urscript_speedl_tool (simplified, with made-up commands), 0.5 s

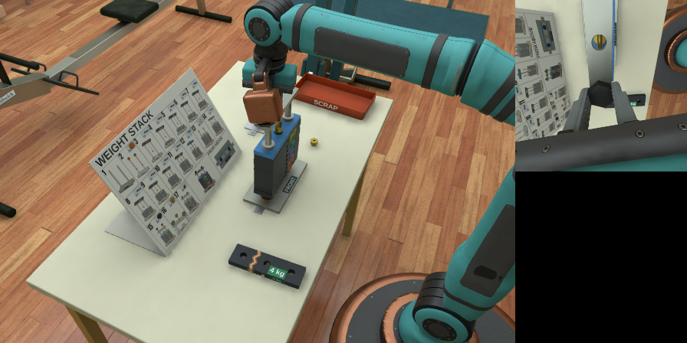R 23 617 813, 0 100 0, 97 0 -25, 29. Base. Camera 914, 0 71 71, 100 0 0

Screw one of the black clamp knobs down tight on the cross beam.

speedl(in_tool([0.002, 0.001, 0.000, -0.01, 0.01, 2.10]), a=5)
rq_move(254)
set_base([0.000, 0.000, 0.000])
